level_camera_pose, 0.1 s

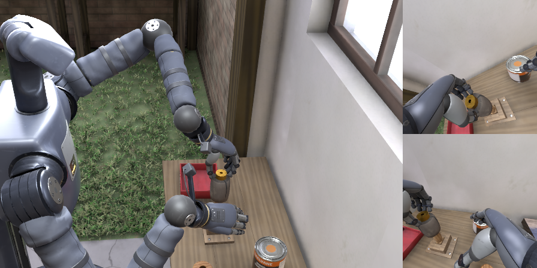R 88 910 920, -1 79 62, 100 0 2, 96, tips 15 -12 123, 21 106 124, 4 106 125, -13 107 122, -28 104 102. L 96 888 1070, -1 100 0, -95 -1 -31, 38, tips 15 -20 124, 21 -73 125, 3 -72 125, -12 -74 122, -27 -75 109. Base. Camera 1117, 2 57 82, 100 -4 0
R522727480499579562600500502096t500500500i500500500m500500500r500500500l500500500 L524722517499600500405499469038t500500500i500500500m500500500r500500500l500500500 B500500500

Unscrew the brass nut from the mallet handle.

L524722518499600499401499513037t500499500r500501500
